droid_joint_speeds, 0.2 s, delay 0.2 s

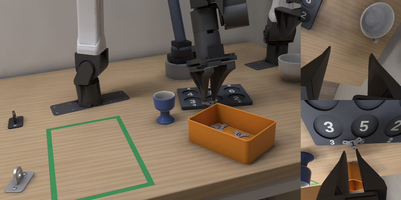R joints 54 6 118 46 108 61, 253 -61 833, 34 -4 -94, 14 99 1, 20. L joints 28 7 91 87 90 28, 266 169 954, -7 4 -100, -1 100 4, 75. Camera 945 -476 1178, -86 33 -40, 39 92 -7

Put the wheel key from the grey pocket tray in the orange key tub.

[0.00, 0.02, 0.00, -0.04, 0.03, 0.00, 0.73, 0.00, 0.00, 0.00, 0.00, 0.00, 0.00, 0.00]
